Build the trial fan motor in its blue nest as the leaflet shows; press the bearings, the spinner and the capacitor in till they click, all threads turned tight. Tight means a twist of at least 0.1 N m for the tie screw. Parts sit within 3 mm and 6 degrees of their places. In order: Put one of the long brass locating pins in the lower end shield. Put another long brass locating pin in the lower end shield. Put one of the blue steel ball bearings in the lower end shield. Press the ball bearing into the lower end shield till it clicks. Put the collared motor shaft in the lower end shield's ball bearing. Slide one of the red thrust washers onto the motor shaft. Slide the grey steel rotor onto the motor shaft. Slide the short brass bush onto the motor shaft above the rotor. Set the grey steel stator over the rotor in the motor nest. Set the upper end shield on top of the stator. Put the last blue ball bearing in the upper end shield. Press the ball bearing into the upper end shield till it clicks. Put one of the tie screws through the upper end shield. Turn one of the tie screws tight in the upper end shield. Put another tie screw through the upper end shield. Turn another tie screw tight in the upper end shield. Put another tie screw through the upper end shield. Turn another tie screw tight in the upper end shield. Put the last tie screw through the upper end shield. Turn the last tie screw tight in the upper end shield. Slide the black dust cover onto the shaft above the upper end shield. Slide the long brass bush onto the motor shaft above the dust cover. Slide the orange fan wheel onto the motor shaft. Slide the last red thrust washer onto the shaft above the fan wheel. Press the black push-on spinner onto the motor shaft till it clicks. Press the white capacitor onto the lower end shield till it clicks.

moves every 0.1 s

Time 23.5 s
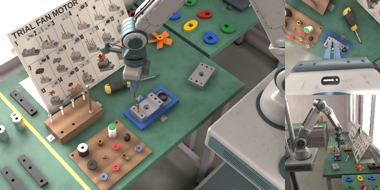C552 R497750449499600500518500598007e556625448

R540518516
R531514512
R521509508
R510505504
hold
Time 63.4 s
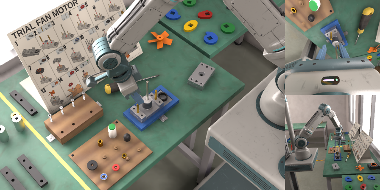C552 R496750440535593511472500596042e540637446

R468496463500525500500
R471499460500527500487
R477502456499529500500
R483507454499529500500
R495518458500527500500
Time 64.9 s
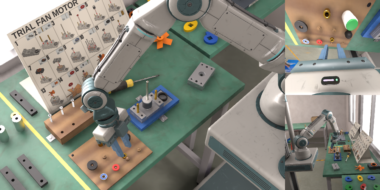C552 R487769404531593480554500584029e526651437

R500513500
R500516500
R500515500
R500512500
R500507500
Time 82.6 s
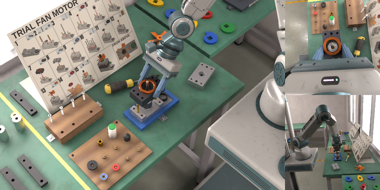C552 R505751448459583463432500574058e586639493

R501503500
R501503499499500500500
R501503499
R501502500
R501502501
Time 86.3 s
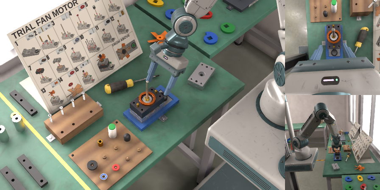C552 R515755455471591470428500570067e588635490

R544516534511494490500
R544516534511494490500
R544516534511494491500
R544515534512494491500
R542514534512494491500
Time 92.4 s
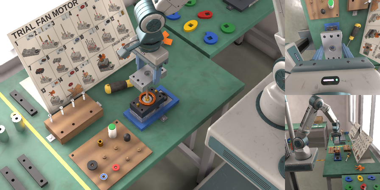C552 R505733448500600500432500574058e573620460

hold
R500499500
hold
R500500500
R500503500
R500505500
R500505500
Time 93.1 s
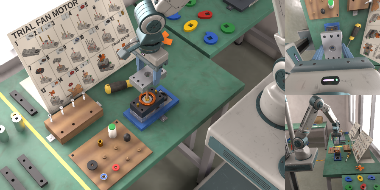C552 R505735448500600500432500574058e572620460

R500504500
R500504500
R500505500499500501500
R500505500
R500505500
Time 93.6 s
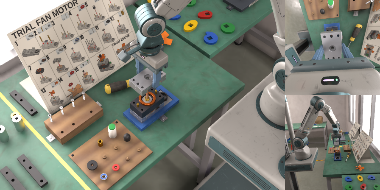C552 R505738448499600499432500574058e571621461

R500505500
R500504500
R501504500
hold
hold
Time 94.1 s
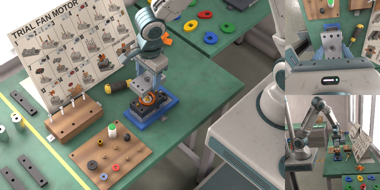C552 R505741448499600499432500574058e569622462

hold
hold
R500500500
R500506500
R500514500
R500522500
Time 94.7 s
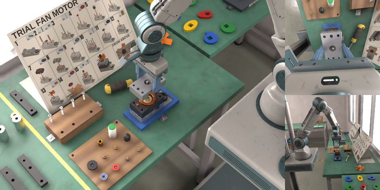C552 R505745448499600499432500574058e567624463

R500526500
R500522500
R500515500
R500508500
hold
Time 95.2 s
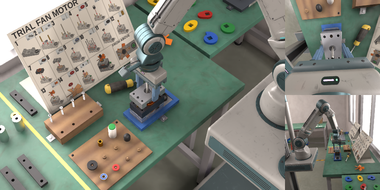C552 R505754448499600499432500574058e560628465

hold
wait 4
R500500500
R500503500
R500505500
R501505500
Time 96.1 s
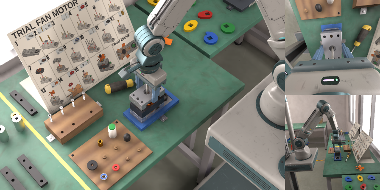C552 R505756448499600499432500574058e559629465

R501504500
R501504500
R500505500
R500505499
R500504500
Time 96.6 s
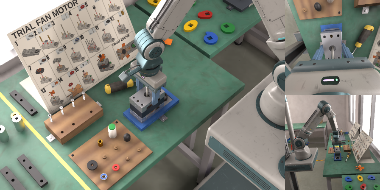C552 R505759447499600499432500573058e557631465

hold
R500501500500500500500
hold
hold
R500499500500500500500
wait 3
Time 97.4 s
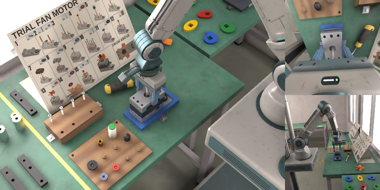C552 R505759447500600500432500574058e556631465

R500500500500500500510
R500500500500500500509
hold
hold
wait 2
R500491500500500501500
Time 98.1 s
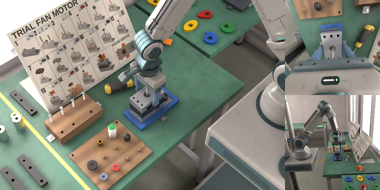C552 R505759447500600500432500574067e556631465

R500480500
R500468498
R497464493
R490478479
R482497466
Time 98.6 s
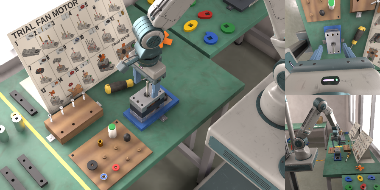C552 R503745443498600500432499574067e563625461

R478512458
R477518456
R477520455
R477520455500500500468
R477520455e466523481
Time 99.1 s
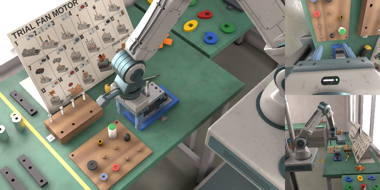C552 R490754420499600500432500574067e545633451

R478520456
R478521456
R477520456
R478520457
R480518460
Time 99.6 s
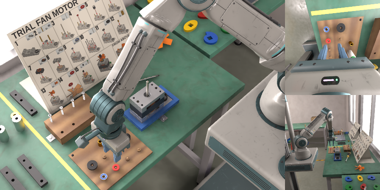C552 R477765396500600500432500574035e528648437

R484514469500500500500
R489509479
R495504491
hold
hold
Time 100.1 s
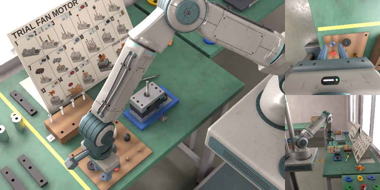C552 R472770386500600500432500573035e523654430

R500500500
hold
R500504501
R500512502
R500515501
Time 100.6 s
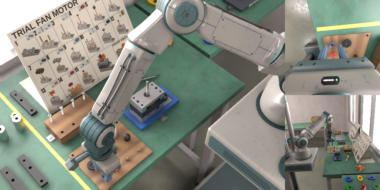C552 R472773387500600500432500573035e522656430

R500511500
R501505499
R501502500
hold
hold
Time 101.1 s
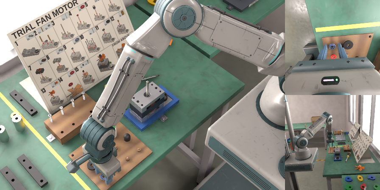C552 R472776386500600500432500573035e521658429

R500500500500500500465
hold
hold
hold
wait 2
R501490501
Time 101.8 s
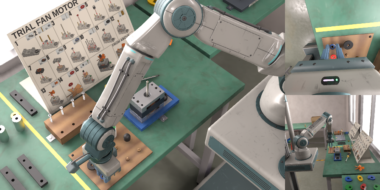C552 R472775386500600500432500573021e521658429

R502481504
R508475514
R513472526
R518472535
R520474538e525474529
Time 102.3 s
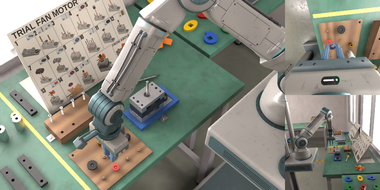C552 R479761398499600500432499574021e529646437

R521475539
R521475540
R521475539
R520476539
R520476540
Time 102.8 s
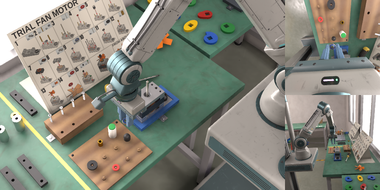C552 R490748420499600500432500574021e546632450

R521475540
R521475539
R520476539
R520480539
R519486537
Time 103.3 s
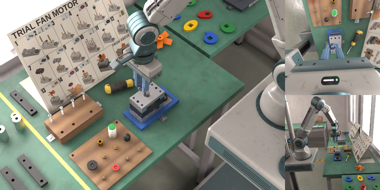C552 R502735441499600500432500574021e566622457

R515495528e518495510
R509502518
R505504509
hold
R500500500
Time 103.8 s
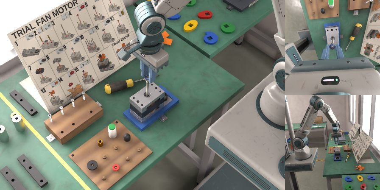C552 R505736448500600500432500574021e572620460

hold
hold
R500502501
R500505501
R500506501
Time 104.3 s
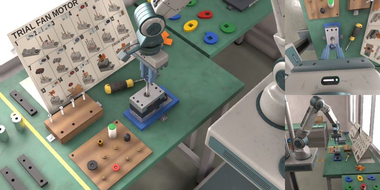C552 R505737448500600500432500574021e571621460

R500506500
R501505500
R500505500
R500505500
hold
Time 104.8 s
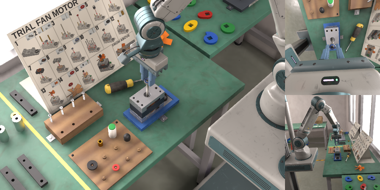C552 R505740448500600500432500574021e569622461

hold
hold
hold
R500507500
R500515500
R500523500
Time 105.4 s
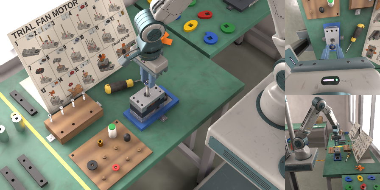C552 R505743448500600500432500574021e567623462

R500526500
R500523500
R500517500
R500509500
hold
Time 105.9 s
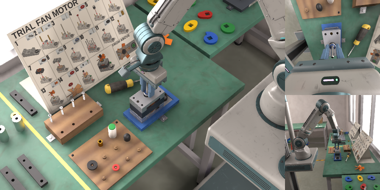C552 R505754448500600500432500574021e560628464

hold
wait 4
R500501500
R500504500
R500505500
R501505500
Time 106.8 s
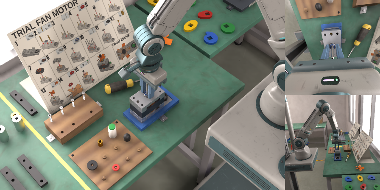C552 R505755448500600500432500574021e559629464

hold
hold
R500501500
hold
R500501500500500500510
R500501500500500500508
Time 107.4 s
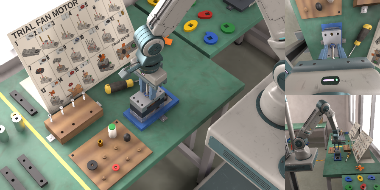C552 R505755448500600500432500574031e559629464

R500500500
R500500500
hold
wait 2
R499496499
R499492499
